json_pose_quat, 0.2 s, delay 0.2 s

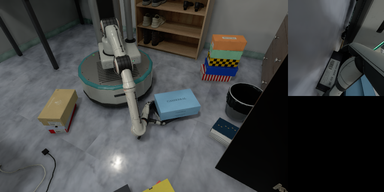R 465 233 38, -16 91 -39, -98 -18 -1, 136, tips 23 -28 168, 29 158 171, 6 161 170, -18 161 166, -40 152 143. Base. Camera 1257 -83 1060, -70 18 -70, 27 96 -2
{"arm": {"position": [0.465, 0.233, 0.038], "rotation": [0.356, -0.641, 0.533, 0.423], "gripper": 0.136, "thumb": [0.023, -0.028, 0.168], "index": [0.029, 0.158, 0.171], "middle": [0.006, 0.161, 0.170], "ring": [-0.018, 0.161, 0.166], "little": [-0.040, 0.152, 0.143]}, "base": [0.000, 0.000, 0.000]}

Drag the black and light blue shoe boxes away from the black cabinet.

{"arm": {"position": [0.463, 0.234, 0.037], "rotation": [0.354, -0.643, 0.529, 0.425], "thumb": [0.019, -0.005, 0.174], "index": [0.029, 0.139, 0.177], "middle": [0.006, 0.156, 0.170], "ring": [-0.017, 0.151, 0.170]}, "base": [-0.003, -0.001, 0.005]}
